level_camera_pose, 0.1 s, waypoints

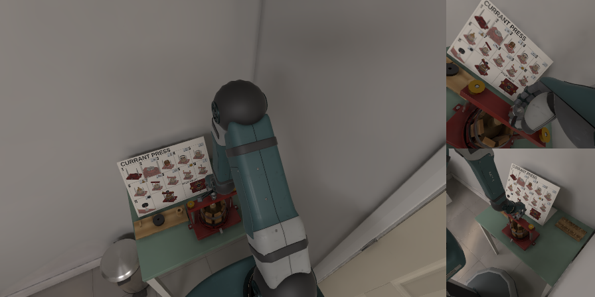R -46 797 493, 0 100 -6, -32 5 95, 22, tips 14 28 124, 24 65 125, 7 66 125. Base. Camera 1014, 0 72 69, 100 0 0
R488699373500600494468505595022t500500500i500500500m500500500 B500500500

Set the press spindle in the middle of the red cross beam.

R488699373495600494475504597008t502517495i499491497m500491497
